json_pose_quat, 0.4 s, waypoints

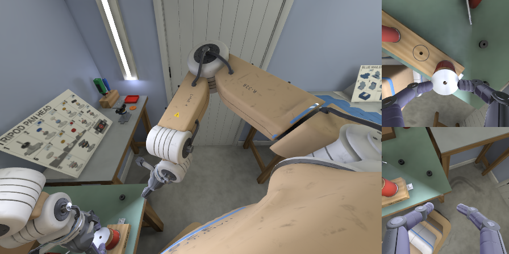R 337 -54 137, 43 27 -86, 53 -85 -1, 42, tips 0 -30 145, 0 29 146. L 288 139 104, -1 1 -100, 100 4 -1, 39, tips 0 28 130, 0 -28 131. Base. Camera 84 -49 617, 58 -44 -69, -60 -80 0
{"right": {"position": [0.337, -0.054, 0.137], "rotation": [0.076, -0.928, -0.265, -0.251], "gripper": 0.042, "thumb": [0.000, -0.030, 0.145], "index": [0.000, 0.029, 0.146]}, "left": {"position": [0.288, 0.139, 0.104], "rotation": [0.009, -0.693, -0.721, 0.000], "gripper": 0.039, "thumb": [0.000, 0.028, 0.130], "index": [0.000, -0.028, 0.131]}, "base": [0.000, 0.000, 0.000]}

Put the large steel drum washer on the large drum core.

{"right": {"thumb": [0.000, -0.029, 0.145]}, "left": {"position": [0.288, 0.136, 0.096], "rotation": [0.010, -0.693, -0.721, -0.001], "gripper": 0.024, "thumb": [0.000, 0.023, 0.128], "index": [0.000, -0.019, 0.127]}}
